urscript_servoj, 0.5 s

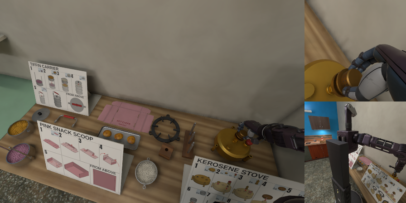R joints 64 79 -118 81 -7 -2 103, 395 -474 177, 0 0 -100, 100 -2 0, 28, tips 12 18 104, 21 57 105, 4 59 105, -8 36 47, -18 35 43. Torso joints 923. Base. Camera 124 -10 817, 62 -5 -78, -8 -100 0
servoj([1.1158, 1.3769, -2.0533, 1.4179, -0.1272, -0.0276, 1.8022])
rq_move(167)
set_thumb([0.012, 0.018, 0.104])
set_index([0.021, 0.057, 0.105])
set_middle([0.004, 0.059, 0.105])
set_ring([-0.008, 0.036, 0.047])
set_little([-0.018, 0.035, 0.043])
set_torso([0.923])
set_base([0.000, 0.000, 0.0000])

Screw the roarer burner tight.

servoj([1.2390, 1.3354, -2.1774, 1.5924, 0.2343, -0.5638, 1.9633])
rq_move(214)
set_thumb([0.016, 0.052, 0.090])
set_index([0.018, 0.041, 0.100])
set_middle([0.004, 0.043, 0.099])
set_ring([-0.008, 0.035, 0.048])
set_little([-0.018, 0.034, 0.044])
